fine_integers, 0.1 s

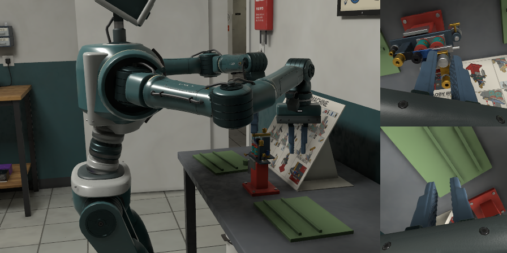R 469 -287 1039, 0 -1 -100, -95 32 0, 18. L 434 -28 1040, -1 0 -100, 38 92 0, 18. Base. Camera -25 -1442 1379, 17 96 -22, 98 -18 -3
46929,-28701,103859,18309,-25417,145,1822,43412,-2824,103973,-6145,-30761,38,1829,0,0,0

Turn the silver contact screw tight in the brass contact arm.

46927,-28681,103873,18309,-25417,144,1822,43420,-2818,104021,1493,-31339,73,1829,-3,1,0
